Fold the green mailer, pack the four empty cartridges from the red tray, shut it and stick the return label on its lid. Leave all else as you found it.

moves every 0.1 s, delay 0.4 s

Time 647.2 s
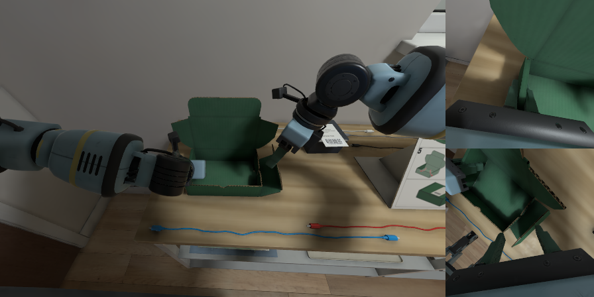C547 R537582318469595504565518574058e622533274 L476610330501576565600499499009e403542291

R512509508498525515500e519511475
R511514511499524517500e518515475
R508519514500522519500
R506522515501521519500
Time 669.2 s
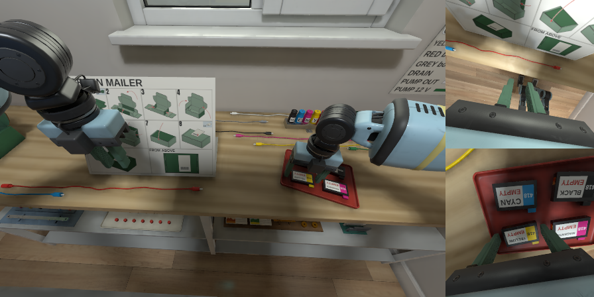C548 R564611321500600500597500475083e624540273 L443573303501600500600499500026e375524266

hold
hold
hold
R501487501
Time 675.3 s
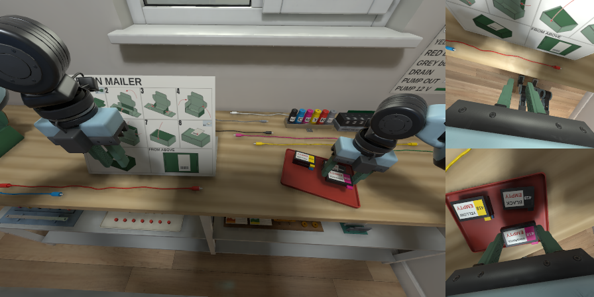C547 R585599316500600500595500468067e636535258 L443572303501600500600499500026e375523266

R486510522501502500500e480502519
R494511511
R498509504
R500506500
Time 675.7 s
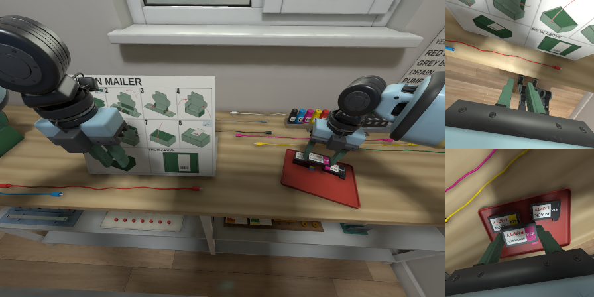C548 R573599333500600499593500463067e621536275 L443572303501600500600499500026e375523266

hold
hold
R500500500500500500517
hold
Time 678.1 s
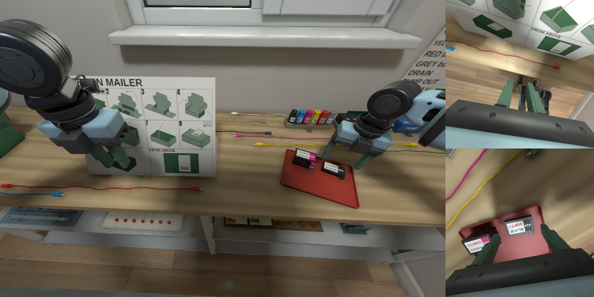C548 R593602330500600500589500455084e633537263 L443573303501600500600499500026e375524266

hold
hold
R500500500500500500476
hold
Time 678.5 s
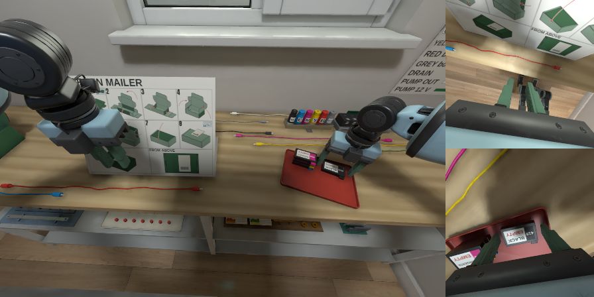C548 R593610330500600500589500455084e632541264 L443573303501600500600499500026e375524266

hold
hold
hold
R500500500500500499493
hold
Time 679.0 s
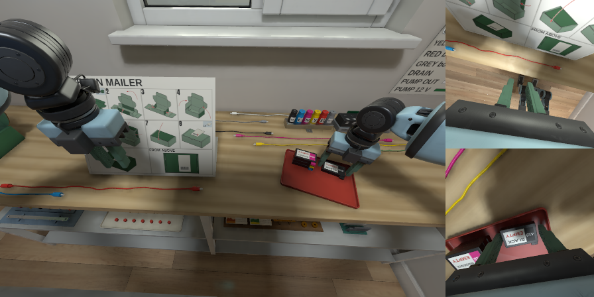C548 R594611330500600500589500455067e632541264 L443573303501600500600499500026e375524266

R500500500500500500500
hold
R500500500
hold
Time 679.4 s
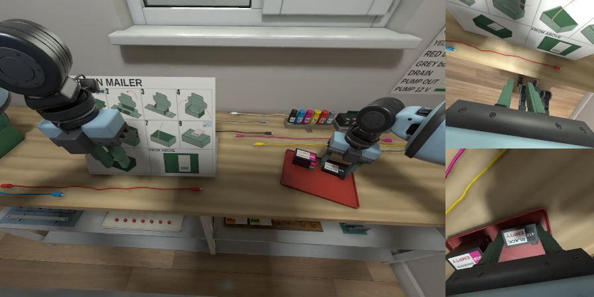C547 R594610330500600500589500455067e632541264 L443573303501600500600499500026e375524266

hold
R500489500e500492500
R499477500
R496466501
R491465503500499500500
R479476509500498500500
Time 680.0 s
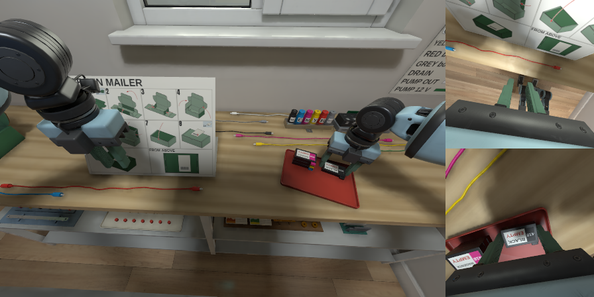C548 R594610330500600500589500455067e632541264 L443573303501600500600499500026e375524266

R466492513499497500500
R459500516500496500500e476496527
R460502515500496500500e476495524
R469505511500496500500
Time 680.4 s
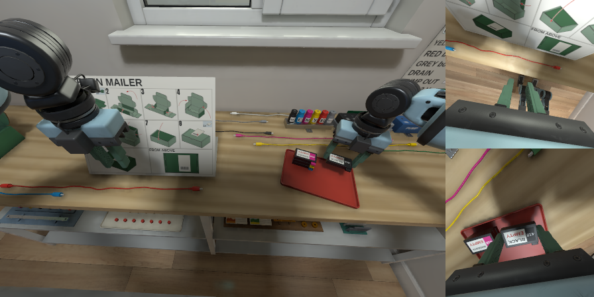C547 R592598330500600501590500456067e632536264 L443573303501600500600499500026e375524266

R479510508
R490512504
R497510501
hold
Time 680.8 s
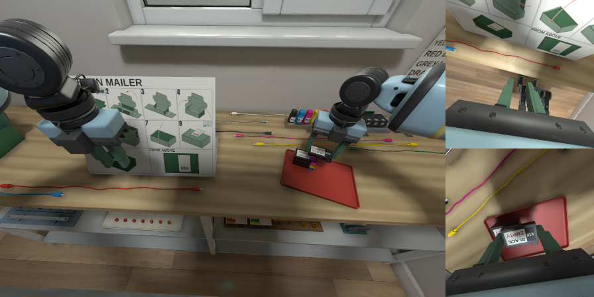C548 R576596336500600500592500460067e622534274 L443573303501600500600499500026e375524266

hold
hold
R500500500500500500517
hold
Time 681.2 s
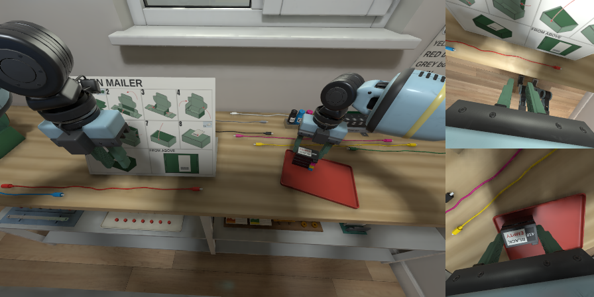C548 R570601338500600500593500462067e618536278 L443573303501600500600499500026e375524266

hold
hold
hold
hold
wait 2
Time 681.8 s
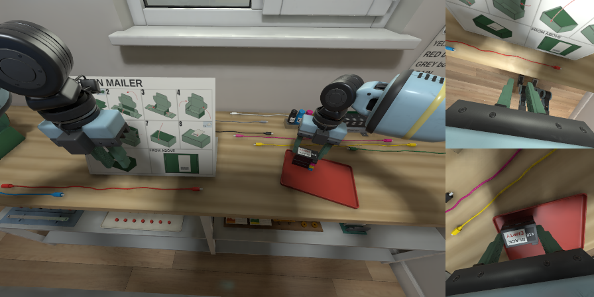C548 R570601338500600500593500462069e618536278 L443573303501600500600499500026e375524266

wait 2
R500506500500500500496
R500512500
R501517500
R501518500
R500516500
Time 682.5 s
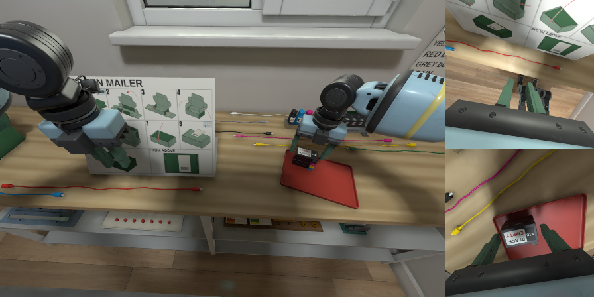C547 R570602338500600500593500462080e618537278 L443573303501600500600499500026e375524266

R500512500
R500506500
hold
hold
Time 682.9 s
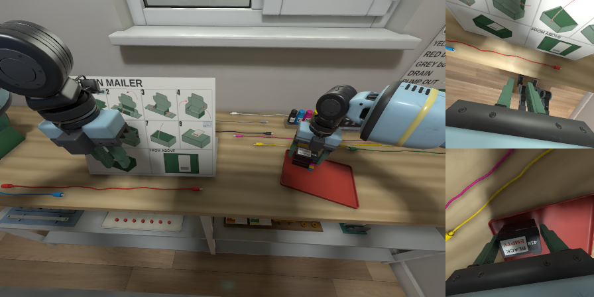C548 R570608338500600500593500462080e618540278 L443573303501600500600499500026e375524266

R500500500500500500479
hold
hold
hold
hold
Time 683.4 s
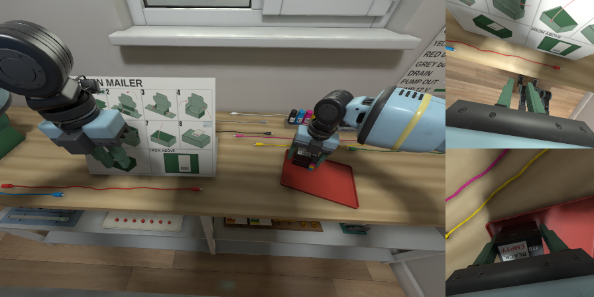C548 R570611338500600500593500462080e618541278 L443573303501600500600499500026e375524266

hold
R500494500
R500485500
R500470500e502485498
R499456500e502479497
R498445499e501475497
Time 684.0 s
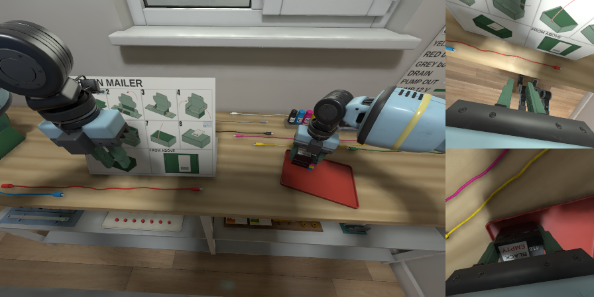C548 R570611338500600500593500462068e618541278 L443573303501600500600499500026e375524266

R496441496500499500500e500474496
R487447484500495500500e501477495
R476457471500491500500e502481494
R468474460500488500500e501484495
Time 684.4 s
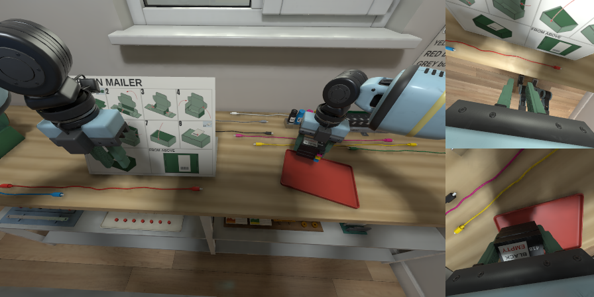C548 R570595338500600500593500462068e619535277 L443573303501600500600499500026e375523266

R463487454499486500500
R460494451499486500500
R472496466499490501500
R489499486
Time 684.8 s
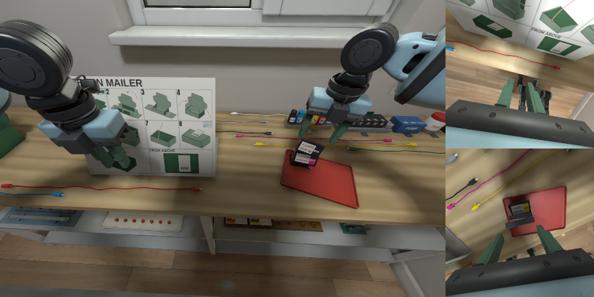C547 R563575329500600501596500471065e619526275 L443573303501600500600499500026e375524266

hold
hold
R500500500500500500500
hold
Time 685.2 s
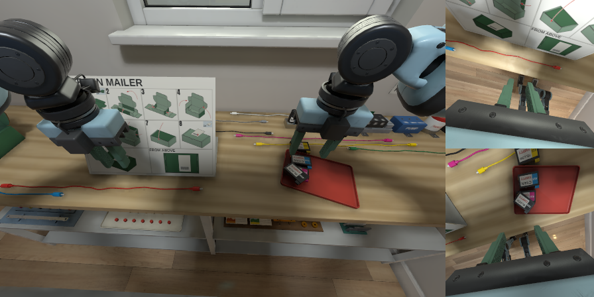C547 R551572312500600500599500487059e619522275 L443573303501600500600499500026e375524266

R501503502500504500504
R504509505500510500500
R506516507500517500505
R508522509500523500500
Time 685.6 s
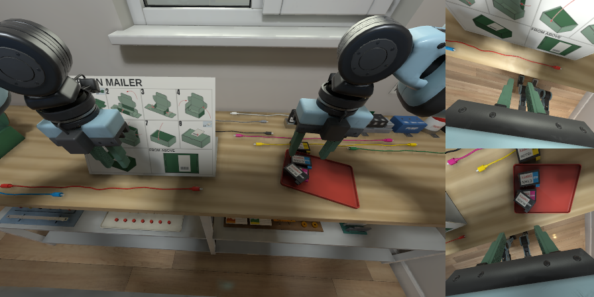C547 R551572312500600500599500487059e619522275 L443573303501600500600499500026e375524266

R509525511500526499506
R510525511500527500500
R510525511501527500506e503507499
R510525511501527500500
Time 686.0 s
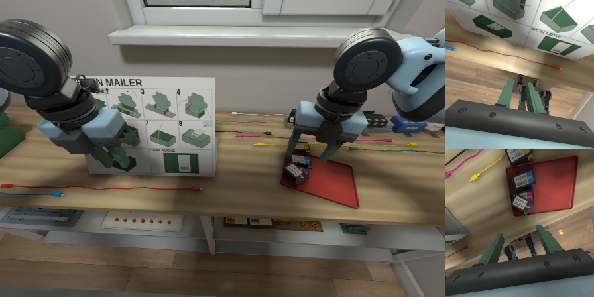C548 R552577314500600500595500469068e619524275 L443573303501600500600499500026e375524266

R508522510500524500504
R507519508500520500500
R504512506500513500500
R502506502
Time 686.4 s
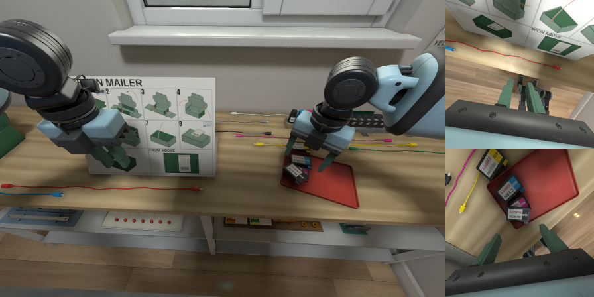C547 R557589320500600500572500430080e620529275 L443573303501600500600499500026e375524266

R500501500
hold
hold
R500516500
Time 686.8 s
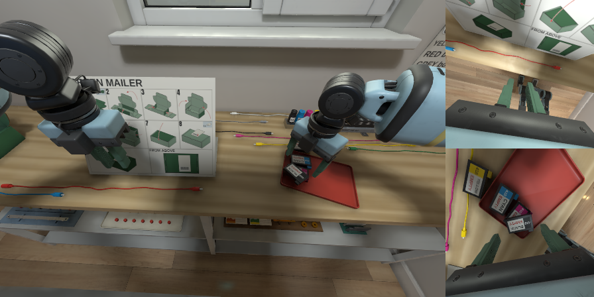C548 R559595322500600500556500417084e620532276 L443573303501600500600499500026e375524266

R500530500
R501532500e498511503
R501522500
R500511500
hold
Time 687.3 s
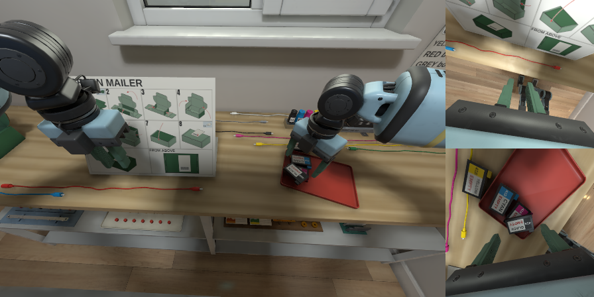C547 R559599322500600500556500417084e620535276 L443573303501600500600499500026e375524266

R500500500
R500500500500499499476
hold
R500500500500500500500
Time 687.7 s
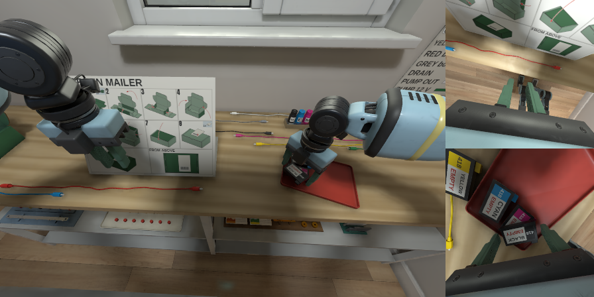C548 R559607322500600500556500417084e620537276 L443573303501600500600499500026e375524266

hold
hold
R500500500500500500492
hold
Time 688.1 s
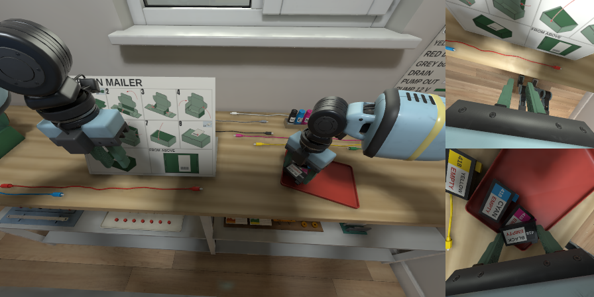C548 R559607322500600500557499418067e620537277 L443573303501600500600499500026e375524266

hold
R501496500500498500500
R501492501500494500500
R502494503500486500500
R503498504500479500500
R504500505500475500500
R504500505500474500500
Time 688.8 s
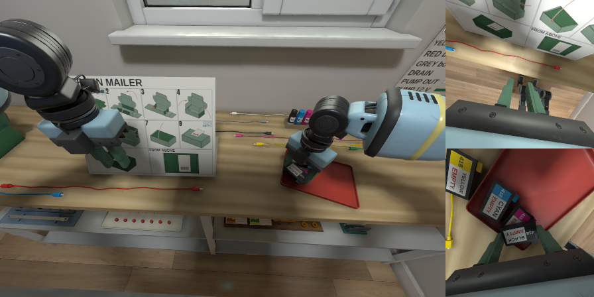C548 R559606322500600500559500419067e620536276 L443573303501600500600499500026e375524266

R504501504500475500500e500499500
R504502504500476500500e501498499
R502504503500484500500
R501506501
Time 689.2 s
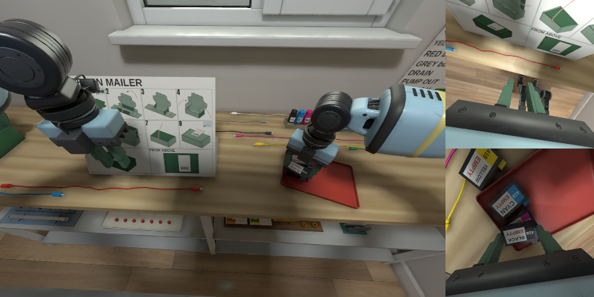C548 R560605324500600500581500441067e620536276 L443573303501600500600499500026e375524266

R500505500
hold
hold
hold
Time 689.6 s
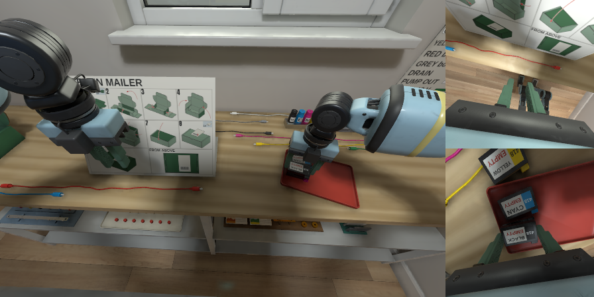C547 R561606326500600500594500466067e620536276 L443573303501600500600499500026e375524266

R500500500500500500517
hold
hold
hold
R501496500
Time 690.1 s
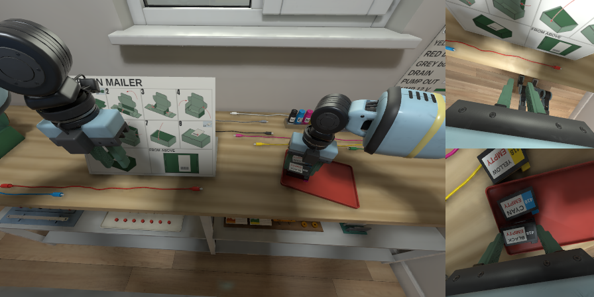C548 R561607326500600500594500466074e620537276 L443573303501600500600499500026e375524266

R500487500
R504480507500497501496
R511477518500493501500
R515481525499490500495
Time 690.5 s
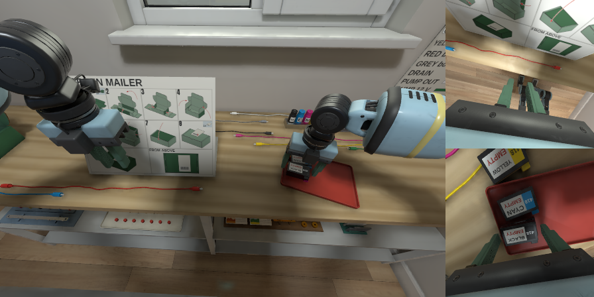C548 R562607326500600500594500466084e620537276 L443573303501600500600499500026e375524266

R515488526499490500500
R511494519500493500500
R505498508
hold
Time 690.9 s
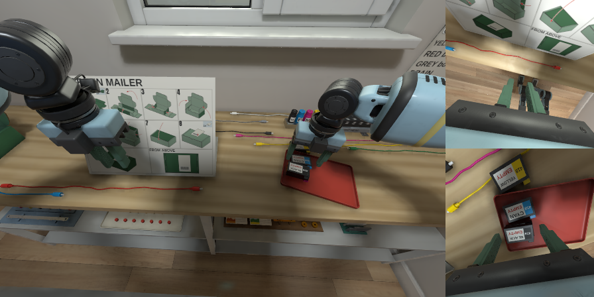C547 R565598332500600500597500475076e619534277 L443573303501600500600499500026e375524266

hold
R501514499e501502499
R501527497
R501529497500499500500
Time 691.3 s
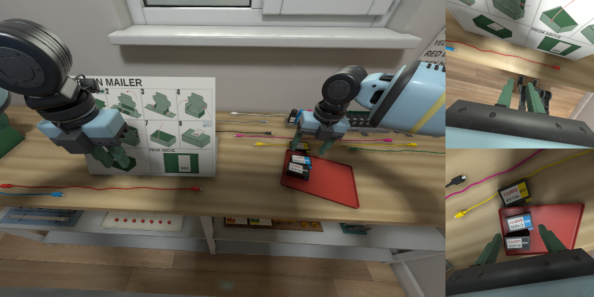C547 R568596337500600500598500481076e618534278 L443573303501600500600499500026e375524266

R500524499
R500518499
R500512500
R500506500
